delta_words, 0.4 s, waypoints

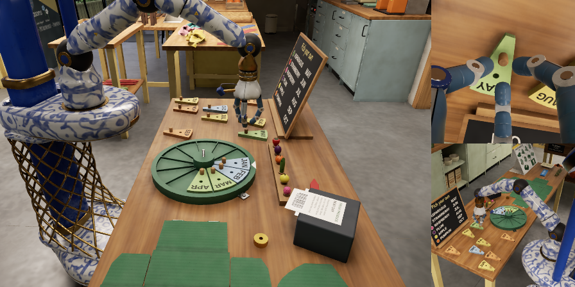R 103 468 969, 1 100 0, 31 0 95, 23, tips 0 -20 147, 16 10 146, -17 9 146. Base. Camera 527, 0 50 87, 100 0 0

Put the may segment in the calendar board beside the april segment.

R down 25 tipaway 0 close 9t500507500i496498500m504498500 B500500500
